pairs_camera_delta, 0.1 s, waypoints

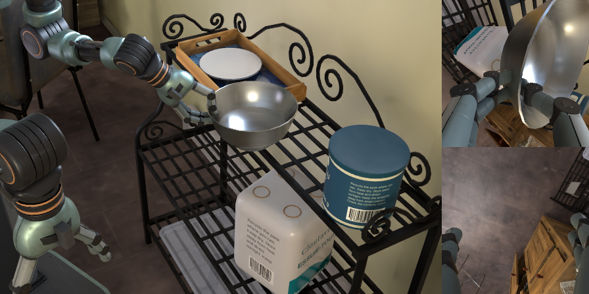R -225 189 803, -1 79 62, 61 -49 63, 126, tips 0 -75 146, 12 74 147, -12 74 147. L -25 -79 1351, 70 51 50, 71 -59 -39, 0, tips 0 8 145, 12 -9 147, -12 -10 146. Camera 1771, 0 -79 -62

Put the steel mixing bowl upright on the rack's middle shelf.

R: position x=+1 y=-1 z=+0 rotation rx=+0.0 ry=+0.0 rz=-0.1 | L: position x=-56 y=-4 z=+17 rotation rx=-0.3 ry=+5.1 rz=+1.4 thumb thumb_x=+0 thumb_y=-25 thumb_z=-16 index index_x=+0 index_y=+20 index_z=-11 middle middle_x=+0 middle_y=+18 middle_z=-9
